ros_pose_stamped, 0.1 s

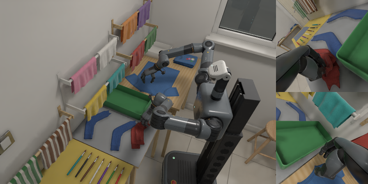R 470 -357 162, -1 0 -100, 100 9 -1, 40, tips 17 18 123, 26 75 125, 6 75 124, -15 76 121. L 449 -32 44, 0 1 -100, -63 -77 -1, 0, tips 17 -44 121, 24 -56 124, 6 -56 123, -13 -53 121. Base. Camera 465 1039 1346, 4 -73 -68, -99 -12 7
right_pose: {position: {x: 0.4696, y: -0.3571, z: 0.1620}, orientation: {x: -0.675, y: -0.737, z: 0.002, w: 0.002}}
right_gripper: {position: 0.0400}
right_thumb: {thumb_x: 0.0169, thumb_y: 0.0184, thumb_z: 0.1232}
right_index: {index_x: 0.0261, index_y: 0.0746, index_z: 0.1246}
right_middle: {middle_x: 0.0056, middle_y: 0.0752, middle_z: 0.1245}
right_ring: {ring_x: -0.0152, ring_y: 0.0758, ring_z: 0.1209}
left_pose: {position: {x: 0.4491, y: -0.0324, z: 0.0435}, orientation: {x: -0.942, y: 0.336, z: 0.000, w: 0.003}}
left_gripper: {position: 0.0000}
left_thumb: {thumb_x: 0.0169, thumb_y: -0.0440, thumb_z: 0.1205}
left_index: {index_x: 0.0243, index_y: -0.0563, index_z: 0.1238}
left_middle: {middle_x: 0.0056, middle_y: -0.0557, middle_z: 0.1233}
left_ring: {ring_x: -0.0131, ring_y: -0.0525, ring_z: 0.1209}
base: {forward: 0.0000, left: 0.0000, turn_left: 0.000}

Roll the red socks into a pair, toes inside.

right_pose: {position: {x: 0.4696, y: -0.3570, z: 0.1619}, orientation: {x: -0.675, y: -0.737, z: 0.002, w: 0.002}}
right_gripper: {position: 0.0403}
right_thumb: {thumb_x: 0.0172, thumb_y: 0.0180, thumb_z: 0.1230}
right_index: {index_x: 0.0259, index_y: 0.0745, index_z: 0.1246}
right_middle: {middle_x: 0.0056, middle_y: 0.0755, middle_z: 0.1245}
right_ring: {ring_x: -0.0154, ring_y: 0.0755, ring_z: 0.1209}
left_pose: {position: {x: 0.4452, y: -0.0396, z: 0.0404}, orientation: {x: -0.942, y: 0.335, z: 0.000, w: 0.003}}
left_thumb: {thumb_x: 0.0209, thumb_y: -0.0671, thumb_z: 0.1084}
left_index: {index_x: 0.0234, index_y: -0.0397, index_z: 0.1166}
left_middle: {middle_x: 0.0056, middle_y: -0.0485, middle_z: 0.1199}
left_ring: {ring_x: -0.0132, ring_y: -0.0524, ring_z: 0.1209}
